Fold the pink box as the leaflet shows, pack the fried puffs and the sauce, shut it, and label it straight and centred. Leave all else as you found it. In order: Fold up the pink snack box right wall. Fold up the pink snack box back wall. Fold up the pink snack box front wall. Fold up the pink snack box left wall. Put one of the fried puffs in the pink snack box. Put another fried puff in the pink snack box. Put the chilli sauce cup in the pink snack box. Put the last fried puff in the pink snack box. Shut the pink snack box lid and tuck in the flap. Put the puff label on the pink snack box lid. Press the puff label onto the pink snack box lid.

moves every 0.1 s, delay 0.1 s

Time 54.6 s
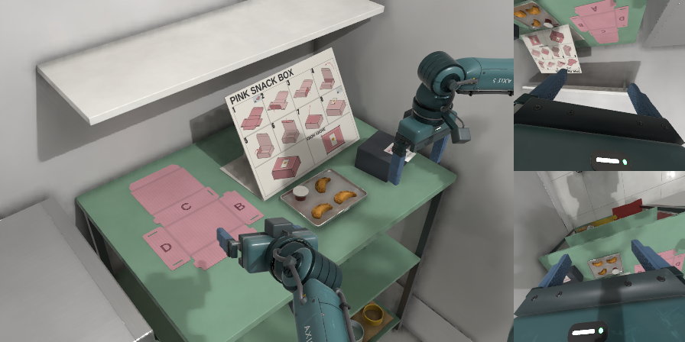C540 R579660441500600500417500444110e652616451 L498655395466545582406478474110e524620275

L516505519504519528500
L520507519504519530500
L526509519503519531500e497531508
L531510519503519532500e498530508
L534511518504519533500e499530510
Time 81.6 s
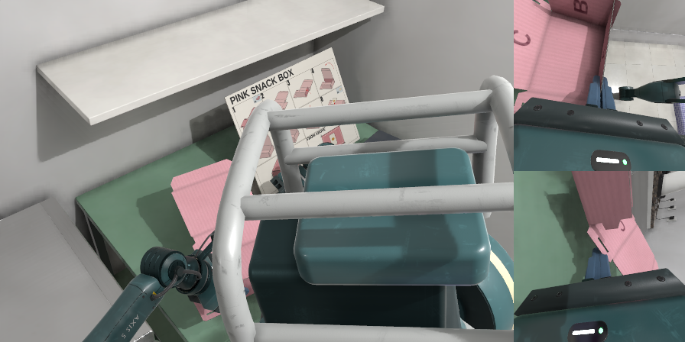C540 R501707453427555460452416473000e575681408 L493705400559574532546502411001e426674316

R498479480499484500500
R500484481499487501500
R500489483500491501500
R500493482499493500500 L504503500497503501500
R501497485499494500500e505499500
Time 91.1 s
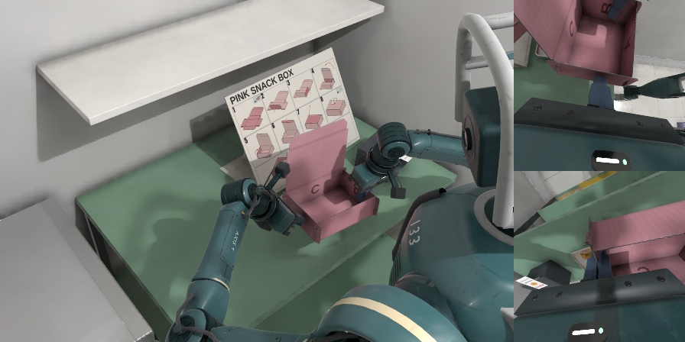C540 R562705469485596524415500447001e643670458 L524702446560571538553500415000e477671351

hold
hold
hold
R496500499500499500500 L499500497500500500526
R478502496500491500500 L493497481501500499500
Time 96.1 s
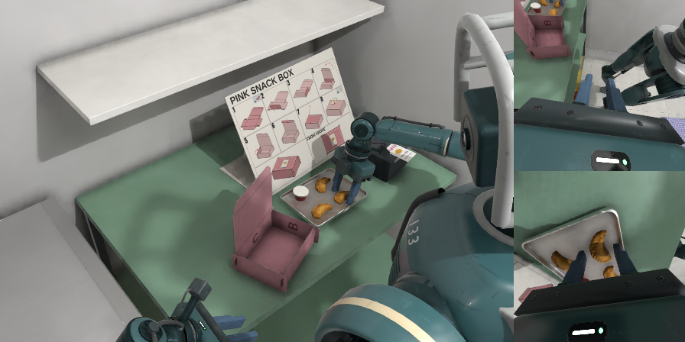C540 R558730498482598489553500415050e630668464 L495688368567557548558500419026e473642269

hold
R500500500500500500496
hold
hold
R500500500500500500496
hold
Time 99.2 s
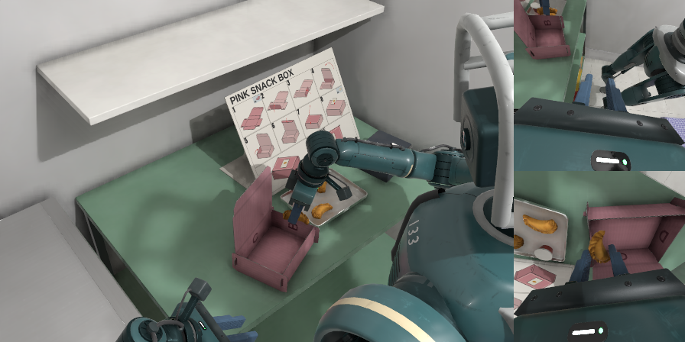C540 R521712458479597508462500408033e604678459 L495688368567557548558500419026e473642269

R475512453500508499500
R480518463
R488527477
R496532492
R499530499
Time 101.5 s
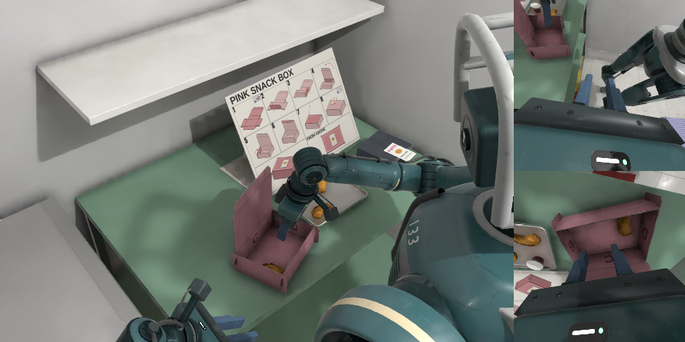C540 R518712452481598510454500411041e597680455 L495688368567557548558500419026e473642269

R525497552500475502500
R524498551500473502509
R522499545500472502500
R520500536501471502500
R517503523501470501500
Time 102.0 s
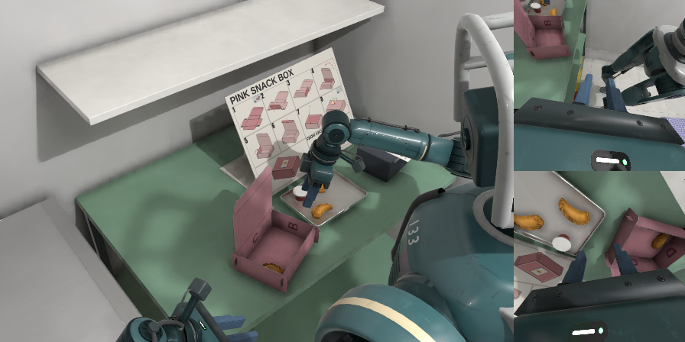C540 R531711478475597499501499400050e616671465 L495688368567557548558500419026e473642269

R514506512501470499500
R512507506501470498500
R512507505501470498500
R513508505501470499500
R512507505501471499500
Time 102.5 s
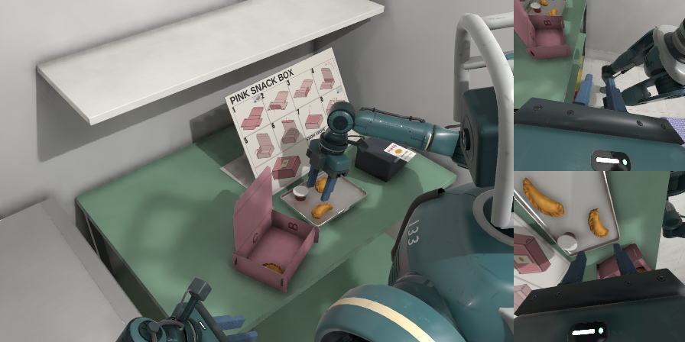C540 R539714483481597487555500417050e620667467 L495688368567557548558500419026e473642269

R507504503501482499500
R502502501
hold
hold
hold
R500516500
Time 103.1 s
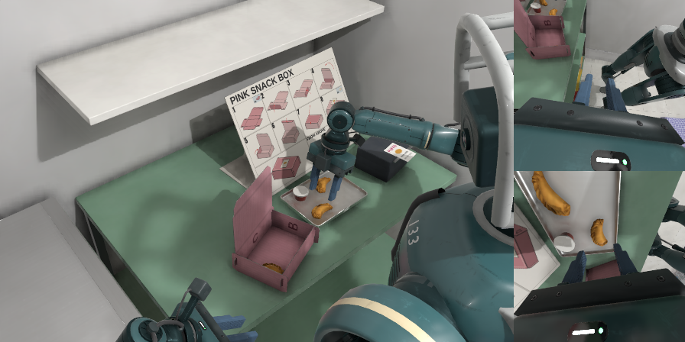C540 R542716485485598485572500431050e619666467 L495688368567557548558500419026e473642269

R499532499
R499534498
R498527499
R499515499
R500505500
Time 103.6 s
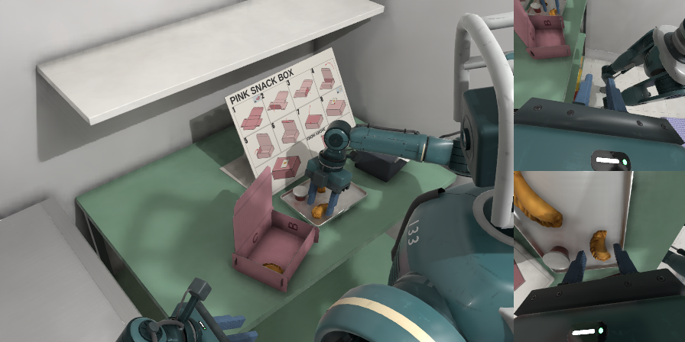C540 R541730484486598485572500431050e618670465 L495688368567557548558500419026e473642269

hold
R500500500
R500500499500500500496
hold
R500500500500500500496
hold
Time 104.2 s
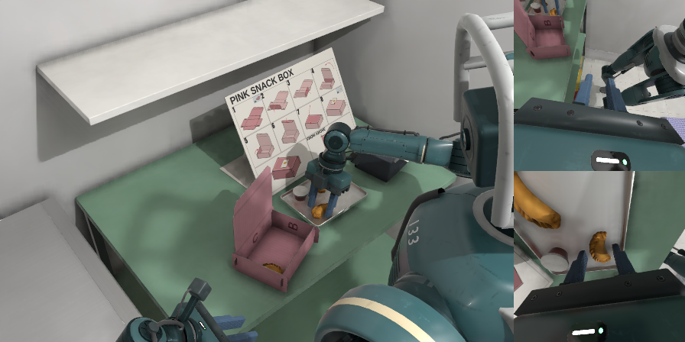C540 R541730484485598485572500431046e618671464 L495688368567557548558500419026e473642269

R500500500500500500496
hold
R500500500500500500496
hold
R500500500500500500496
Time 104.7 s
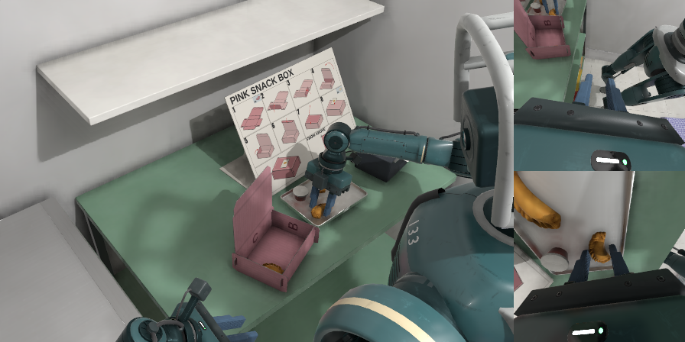C540 R541730484485598485572500431036e618671464 L495688368567557548558500419026e473642269

hold
R500500500500500500496
hold
R500500500500500500506
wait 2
R500484500
R499468500500501500500
R498466500500506500500
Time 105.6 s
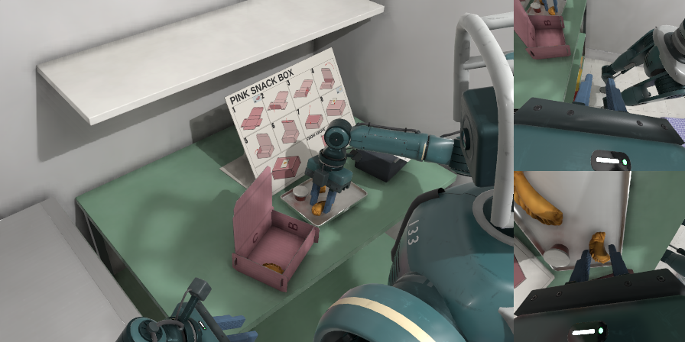C540 R541726484485598485572500430034e618670465 L495688368567557548558500419026e473642269

R495473498499513500500
R491481497499522501500
R488487496499529502500
R487490495499532502500
R487490493499533501500
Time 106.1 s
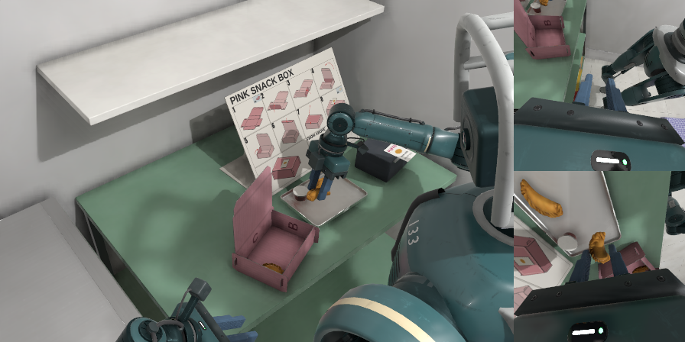C540 R537714483478597491541500409034e619668466 L495688368567557548558500419026e473642269

R485492487499533501500e495504498
R484495479500533500500
R481499466500533498500
R478502455499533497500
R477504450499531497500
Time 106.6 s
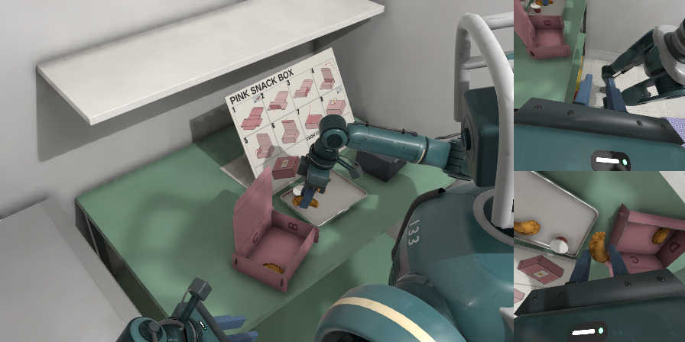C540 R527711470477597505480500402034e614672464 L495688368567557548558500419026e473642269

R477506450500526498500
R478513454500516499500
R481521463500507499500
R489529479
R496532492
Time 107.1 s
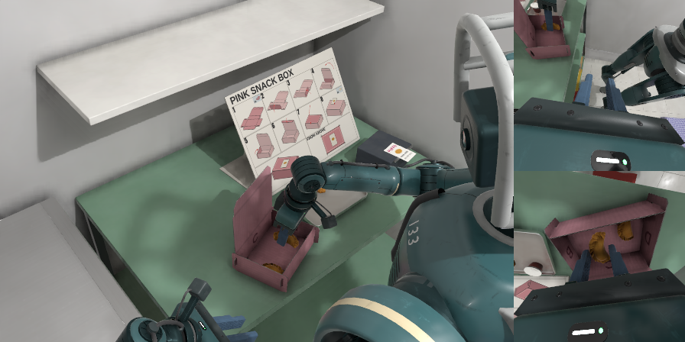C540 R515719447482598511449501414034e597682454 L495688368567557548558500419026e473642269

R499530498
R500523500
R500512500
R500503501500500501510
R500501501500500500508
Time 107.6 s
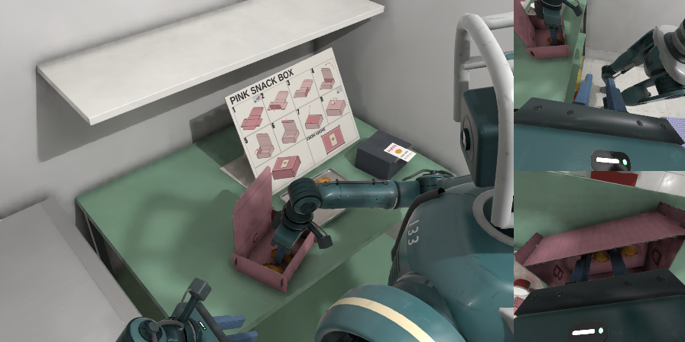C540 R515731446482598511450500414034e598686451 L495688368567557548558500419026e473642269

hold
hold
hold
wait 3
R500479500
R501460502
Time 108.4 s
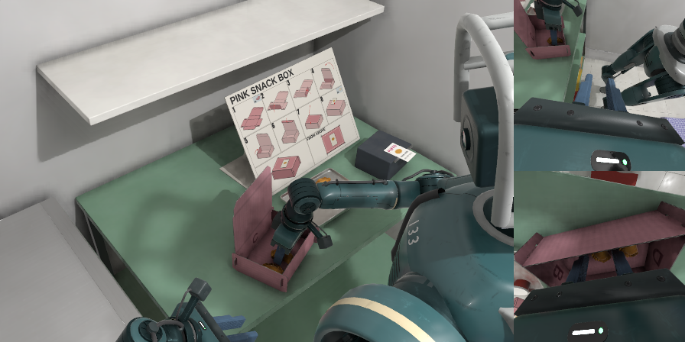C540 R515730446483598511449500414042e598686451 L495688368567557548558500419026e473642269

R506458511
R513468522500499500500
R519480535499492501500
R523489546500484501500
R523494550500476502500
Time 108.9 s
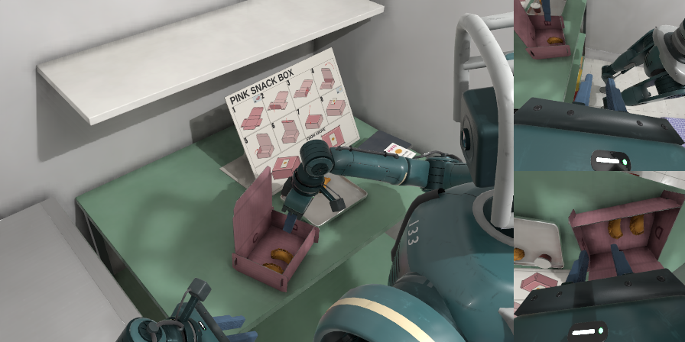C540 R521712458480598509457500410042e602679458 L495688368567557548558500419026e473642269

R521497549500471503518
R519499551501473506500
R516501551501479509500
R510504556501490513500
R505506556500500516500
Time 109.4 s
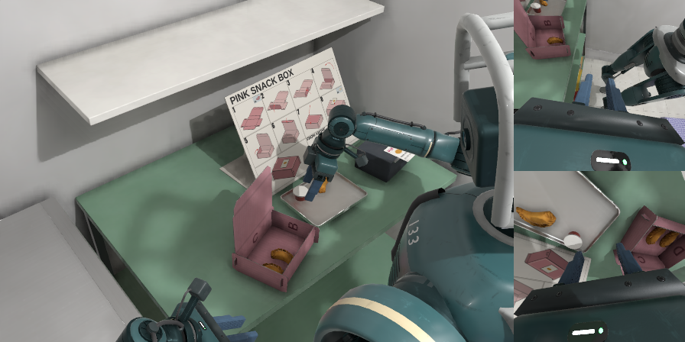C540 R532711486468595500500500400060e619670465 L495688368567557548558500419026e473642269

R502505535500503511500
R501502512501502504500
hold
hold
hold
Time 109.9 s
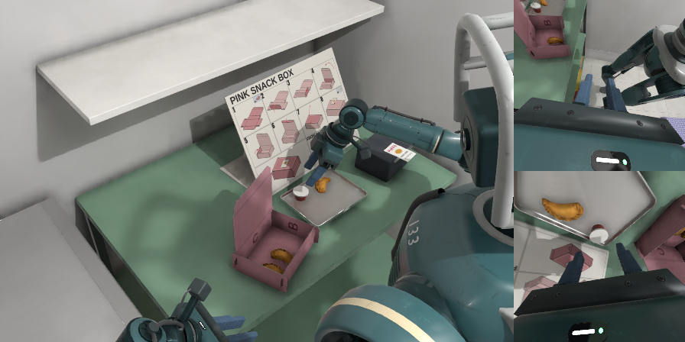C540 R534713499456590501497500400060e624670464 L495688368567557548558500419026e473642269

hold
hold
R499500499
R499501498
R499500499
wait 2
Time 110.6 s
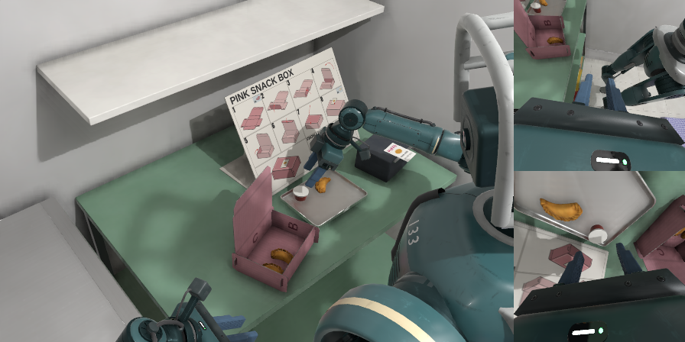C540 R533713498456590501497500400060e624670464 L495688368567557548558500419026e473642269

hold
R495512500
R491523500e491506497
R491526499e491506497
R492521500
R494519499
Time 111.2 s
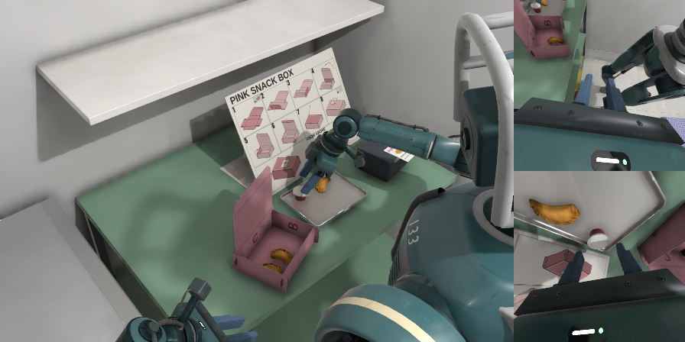C540 R530720498456590501497500400060e621672463 L495688368567557548558500419026e473642269

R496517499
R498510500
hold
hold
R500500500500500500496
hold
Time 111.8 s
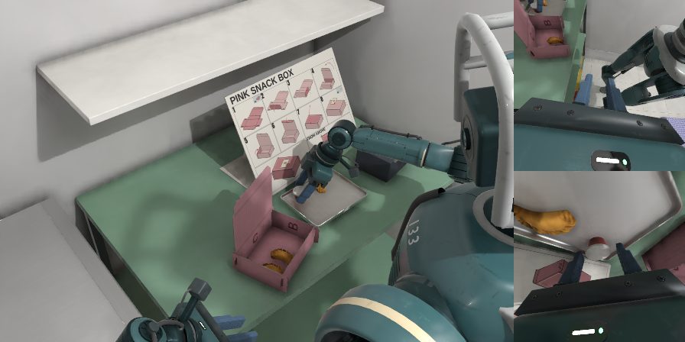C540 R528727498456590501497500400060e618674462 L495688368567557548558500419026e473642269

hold
R500500500500500501496
hold
R500500500500500500496
hold
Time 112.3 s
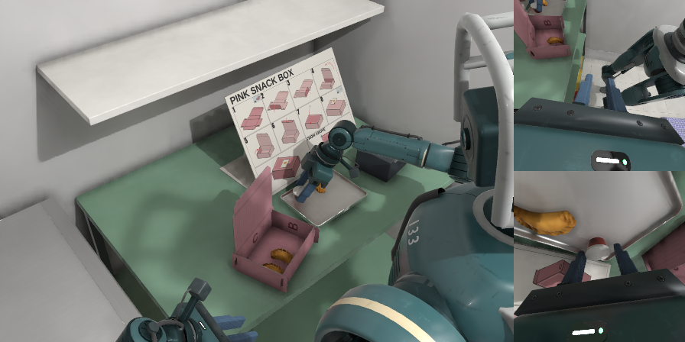C540 R528727498455589501497500400052e618675462 L495688368567557548558500419026e473642269

R500500500500500500496
hold
R500500501500500500496
hold
R500500500
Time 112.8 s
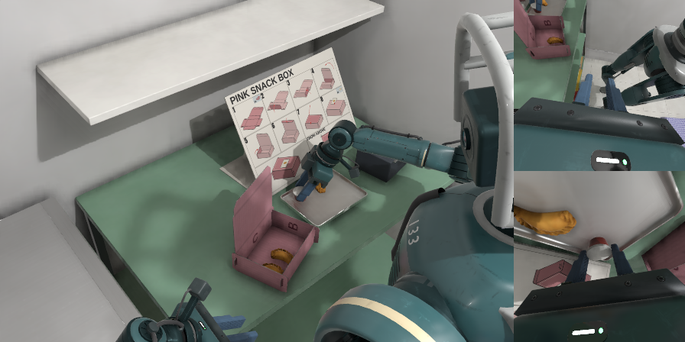C540 R528727498455589501497500400042e618674462 L495688368567557548558500419026e473642269

hold
R500500500500500500496
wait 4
R500499500
hold
hold
hold
R501484501
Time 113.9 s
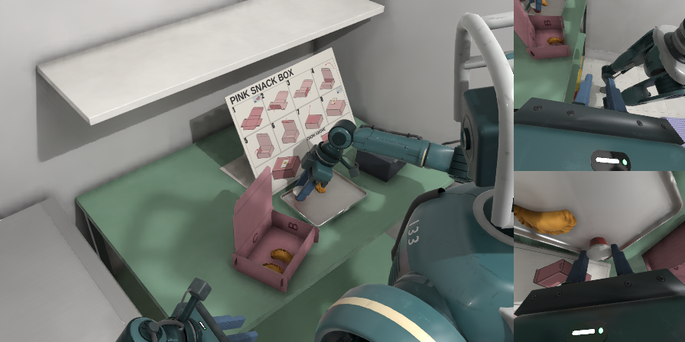C540 R528727498455589501497500400042e618674462 L495688368567557548558500419026e473642269

R501469499500499499500
R503466489500498496500
R505472477500498493500
R506481462500499489500
R503487450500502488500
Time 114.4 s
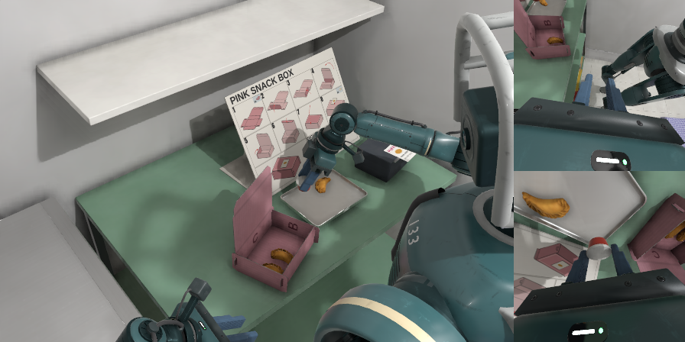C540 R530713491462593501499501400042e620670465 L495688368567557548558500419026e473642269

R489492446501511495500
R475496449501522503500
R467498449501528508500
R464497452502528509500
R462500454502521507500
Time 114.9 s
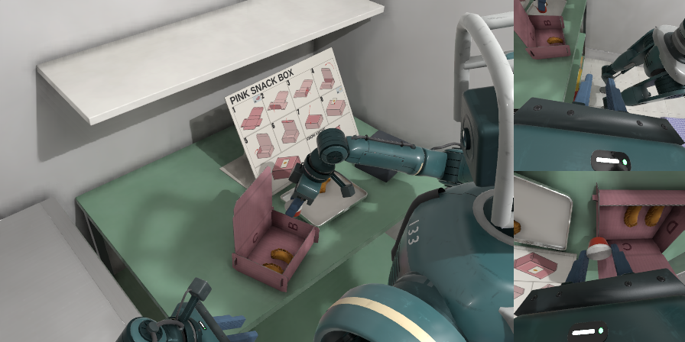C540 R519710463464592514466501406042e612676461 L495688368567557548558500419026e473642269

R459504458501514505500
R462511465501507503500
R468518471
R481526483
R493532494
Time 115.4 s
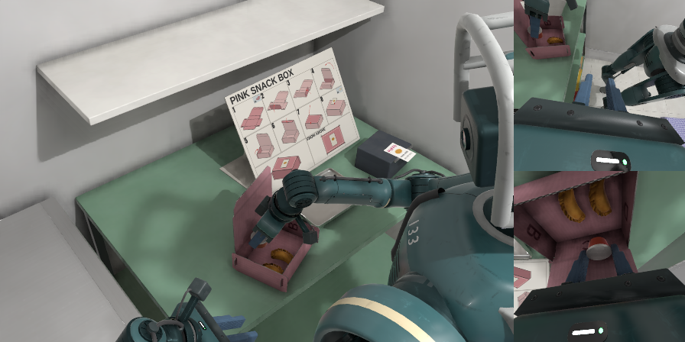C540 R499715444462589523449500414042e591684449 L495688368567557548558500419026e473642269

R499530500
R501523500
R501513500
R501505500500500500510
R500500501500501500508
